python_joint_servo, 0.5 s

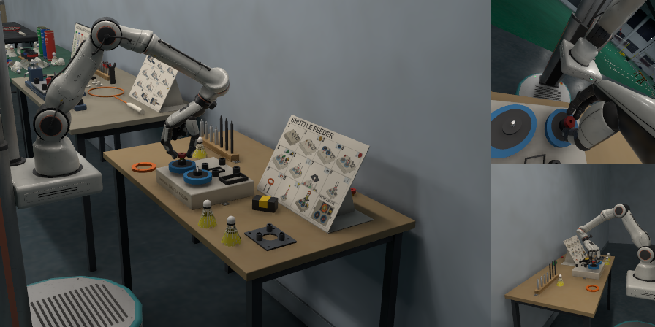R joints 20 29 93 -33 117 149, 474 -150 133, 0 1 -100, -87 50 0, 31, tips 23 40 177, 34 92 177, 9 93 178, -14 61 80, -31 59 73. Torso joints 444. Base. Camera -450 -2086 875, 49 80 -35, 85 -53 0
arm.servo_j([0.354, 0.498, 1.624, -0.575, 2.035, 2.598])
arm.gripper.move(0.031)
arm.move_thumb(0.023, 0.040, 0.177)
arm.move_index(0.034, 0.092, 0.177)
arm.move_middle(0.009, 0.093, 0.178)
arm.move_ring(-0.014, 0.061, 0.080)
arm.move_little(-0.031, 0.059, 0.073)
torso.move(0.444)
base.move(0.000, 0.000, 0.000)

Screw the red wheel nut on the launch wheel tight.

arm.servo_j([0.152, 0.404, 1.767, -0.907, 1.878, 2.104])
arm.gripper.move(0.040)
arm.move_thumb(0.022, 0.035, 0.176)
arm.move_index(0.034, 0.096, 0.178)
arm.move_middle(0.009, 0.097, 0.178)
arm.move_ring(-0.015, 0.059, 0.091)
arm.move_little(-0.030, 0.056, 0.084)
